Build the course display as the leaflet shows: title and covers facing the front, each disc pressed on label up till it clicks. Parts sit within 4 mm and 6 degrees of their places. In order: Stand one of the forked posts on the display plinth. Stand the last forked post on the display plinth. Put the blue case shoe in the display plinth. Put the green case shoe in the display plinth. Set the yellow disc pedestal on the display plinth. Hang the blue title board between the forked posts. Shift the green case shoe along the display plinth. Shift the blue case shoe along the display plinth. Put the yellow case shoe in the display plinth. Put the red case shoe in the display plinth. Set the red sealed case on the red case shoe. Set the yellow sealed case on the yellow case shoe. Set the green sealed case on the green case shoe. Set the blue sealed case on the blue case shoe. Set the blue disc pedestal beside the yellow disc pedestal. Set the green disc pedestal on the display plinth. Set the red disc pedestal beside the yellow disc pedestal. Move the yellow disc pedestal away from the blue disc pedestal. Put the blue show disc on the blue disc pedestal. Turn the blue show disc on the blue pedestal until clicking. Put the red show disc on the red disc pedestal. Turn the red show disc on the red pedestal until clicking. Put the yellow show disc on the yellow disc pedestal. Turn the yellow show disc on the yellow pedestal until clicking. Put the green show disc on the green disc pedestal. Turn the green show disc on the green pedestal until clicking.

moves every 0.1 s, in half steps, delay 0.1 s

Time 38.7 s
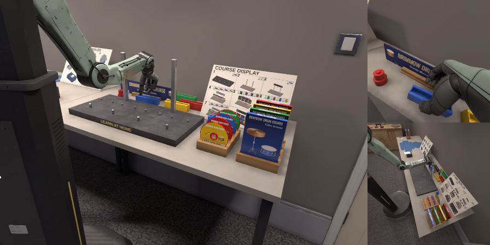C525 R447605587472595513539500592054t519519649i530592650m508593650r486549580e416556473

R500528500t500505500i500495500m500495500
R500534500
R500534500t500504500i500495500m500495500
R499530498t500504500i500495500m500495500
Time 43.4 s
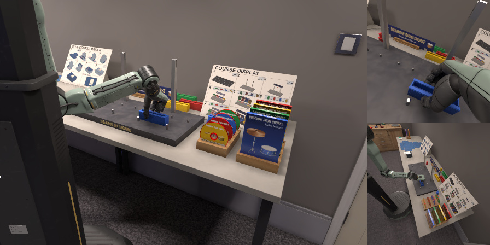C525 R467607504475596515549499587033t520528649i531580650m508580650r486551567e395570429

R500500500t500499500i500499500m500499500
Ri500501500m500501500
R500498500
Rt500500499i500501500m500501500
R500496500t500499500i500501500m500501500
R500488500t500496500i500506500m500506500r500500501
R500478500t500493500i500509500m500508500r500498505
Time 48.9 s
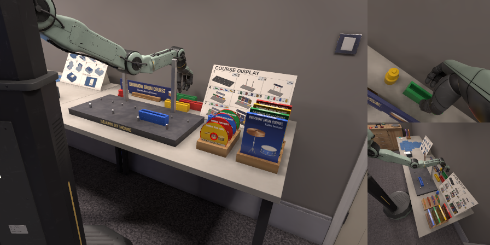C525 R505605600500600500547500588049t520522649i531590650m508590650r486549579e444550501

Re502516499
hold
hold
hold
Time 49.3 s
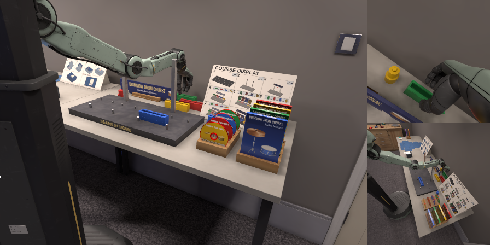C525 R505606600500600500547500588049t520522649i531590650m508590650r486549579e445552501

R500504500
R499512498
R497522495501498502500
R497530497
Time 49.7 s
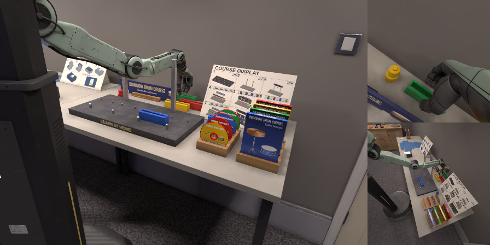C525 R504609600500600500546500589049t520522649i531590650m508590650r486549579e444552501

R499532498
R500526500
R500522500
hold
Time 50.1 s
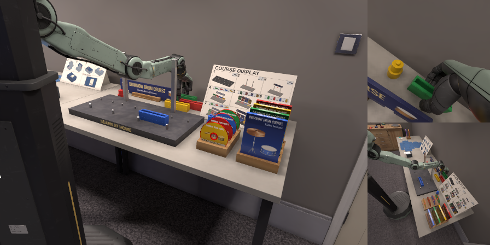C525 R504615600499600501546500589049t520522649i531590650m508590650r486549579e445552501

hold
R500500500
hold
Rt500502500i500497500m500498500
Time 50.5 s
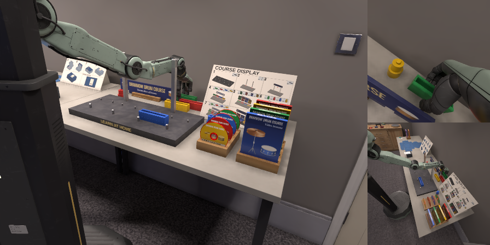C525 R504615600499600501546500589049t520522649i531590650m508590650r486549579e445552501

Rt500505500i500494500m500494500
Rt500505500
Rt500505500i500494500m500494500
Rt500504500i500494500m500494500
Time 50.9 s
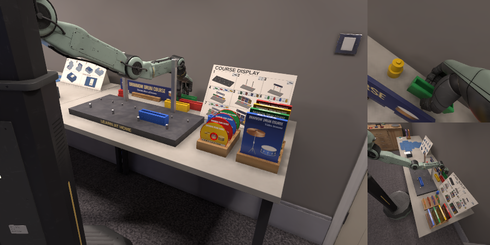C525 R504615600499600501546500589038t520527649i531584650m508584650r486549579e445552501

Rt500504500i500494500m500494500
Rt500504500i500494500m500498500
Ri499497499m500498499
Rt501512497i499495498m500495497r500500498
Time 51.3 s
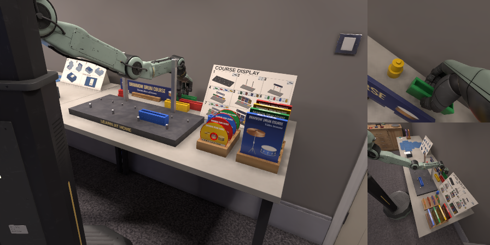C525 R504615600499600501546500589033t520528649i531579651m508581651r486549579e445552501

Rt501519495i498491497m500491496r500500496
Rt502521494i499490497m500490496
Rt501521495i499489498m499489497r500500497
Ri499489497r500500497
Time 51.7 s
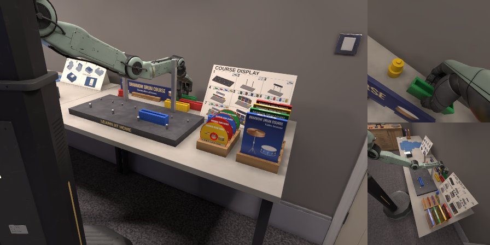C525 R504615600499600501546500589031t520530648i531579650m508580650r486549575e445552501

Rr500500497
Rr500501497
R500496500r500501497
R500480500
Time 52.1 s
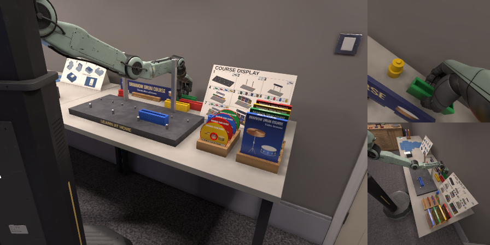C525 R504615600499600501546500589031t519530649i531579650m508580650r486550572e445552501

R499460498r500501497
R496436495
R490420492
R480414485t502521494m500490496r500501498
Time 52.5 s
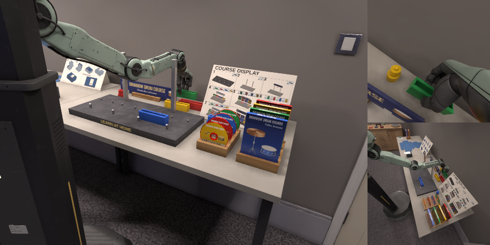C525 R503602599500600501546499589031t519530649i531579650m508580650r486551569e444554500

R469418477
R459432468
R449448462
R440466455
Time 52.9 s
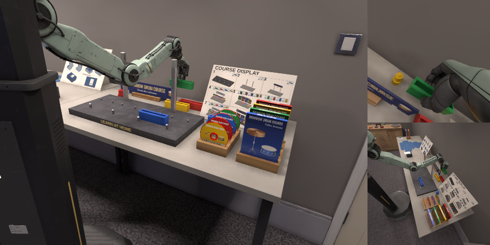C525 R495587592500600502546498589030t519530648i531579650m508580650r486552567e440562497

R430482449
R422496441
R413502435
R406506431
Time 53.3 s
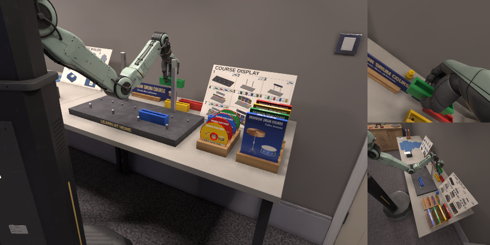C525 R478585580500600502547498588030t519530648i531579650m508580650r486552567e431576489

R403512428
R399516430
R397522431
R397526433
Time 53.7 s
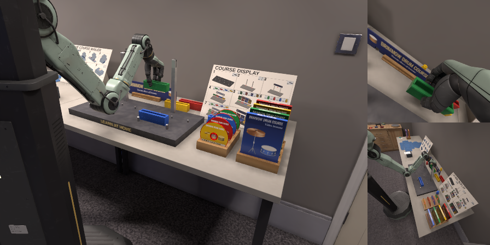C525 R457588564500600502547498588030t519530648i531579650m508580650r486552567e418589478

R395528439
R394530441
R392530442
R392530442496500502500
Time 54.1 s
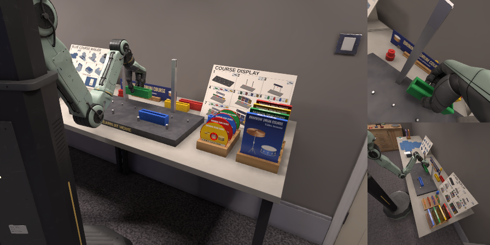C525 R434594551500600502547498588030t519530648i531579650m508580650r486552567e405599465

R393530444
R397530448
R408528454
R427526461
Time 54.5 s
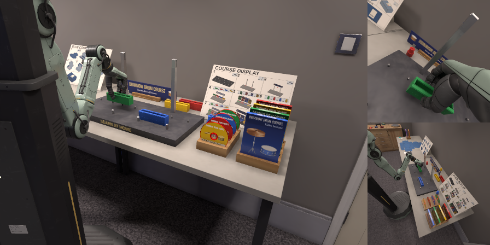C525 R412600540500600501547499588030t519530648i531579650m508580650r486552567e395604450

R447522471
R466518485
R486516493498500501500
R497512499
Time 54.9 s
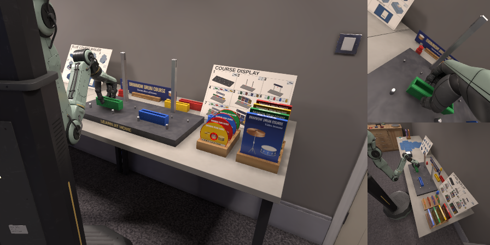C525 R404604536500600500547500588030t519530648i531579650m508580650r486552567e392605444

hold
hold
hold
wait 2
R499500503499502498500
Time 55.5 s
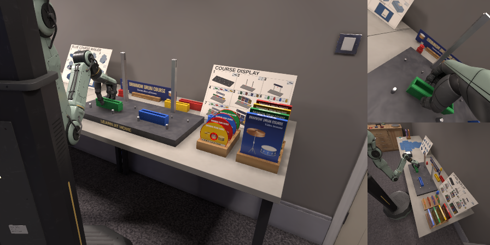C525 R404605536500600500547500588030t519530648i531579650m508580650r486552567e392605443

R498500505497504499500
R498500505497506499500
R501500506499506498500
R500510504
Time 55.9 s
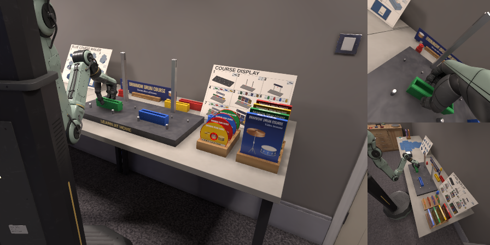C525 R404605537501600499550501586030t519530648i531579650m508580650r486552567e392605445

R498520501
R499516498
hold
hold
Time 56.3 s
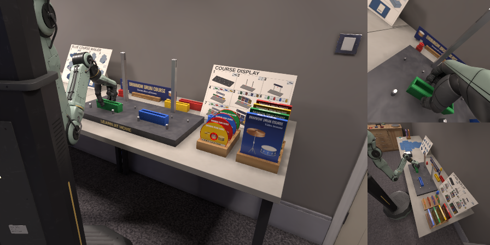C525 R404607537501600499550500586030t520529648i531578650m508580650r486552567e392605443

R500502500t501511498i499495499m500495499
R500500500t500501500i500499500m500499500
Rt500499500i500501500m500501500
R500498500
Rt500500499i500501500m500501500
R500496500t500499500i500501500m500501500
R500488500t500496500i500506500m500505500r500500501
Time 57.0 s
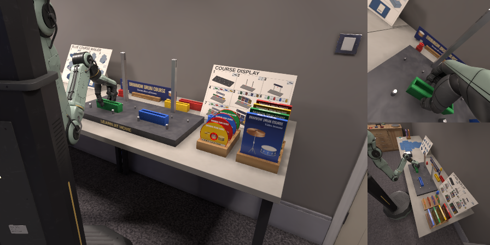C525 R404607537501600499550501586035t519527648i531580650m508581650r486552567e392605444

R500480500t500492500i500509500m500509500r500498506
R500472500t500495500m500507500r500497508
R503466501t500499500r500497508
R515464509500502500500r500499506
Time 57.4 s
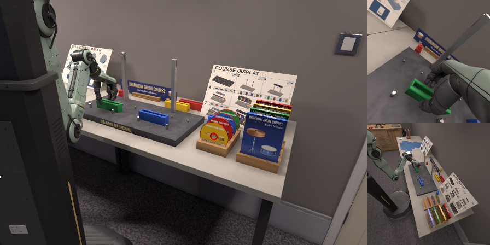C525 R404602537501600499550500586049t519521648i531589650m508589650r486549574e392604448

R533462518503504501500r500500504
R554460530505506502500r500500503
R569456541508508503500
R582452548508510503500
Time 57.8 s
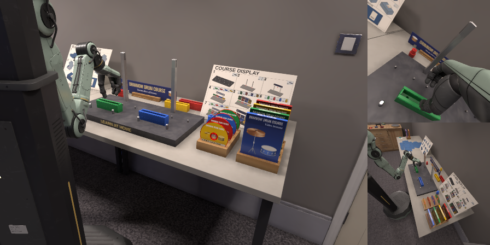C525 R413593542500600502553498585048t519522649i531589650m508589650r486548579e396601459

R589452554508510503500
R588454563508508503500
R585458571505508502500
R583466579502506499500
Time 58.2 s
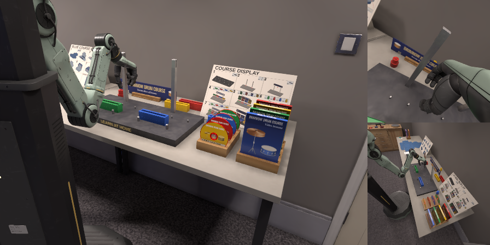C525 R432583555497600507559496581048t519523649i531589650m508589650r486548579e406594475

R577472586499506498500
R573478592497504497500
R569484596497504497500
R565496593497504497500
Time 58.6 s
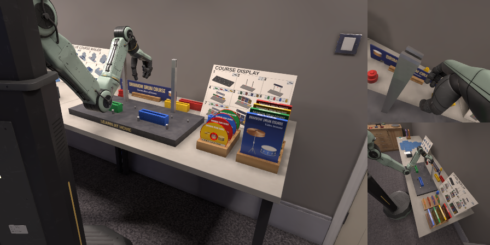C525 R449577574497600504562498579048t519523649i531589650m508589650r486548579e416581491

R559508590498502496500
R556518584498504496500
R554526579
R551536573501504497500
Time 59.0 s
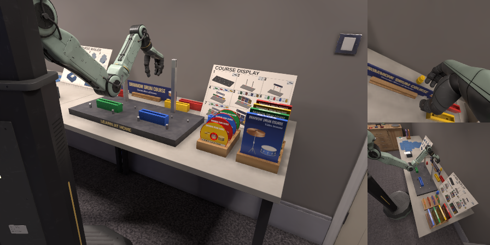C525 R463579593498600500564501577048t519523649i531590650m508589650r486548579e422568501

R547544569501506497500
R541546560503506497500
R536546554503504497500
R530548546503504497500
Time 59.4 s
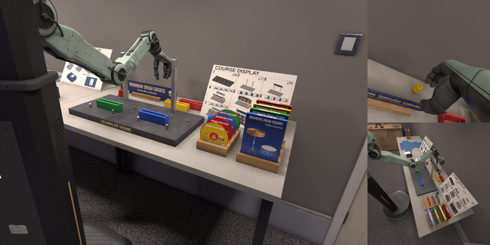C525 R474589607498600499567502574048t519523649i531590650m508589650r486548579e426557508

R523550536
R515548524
R508542516
R502534508
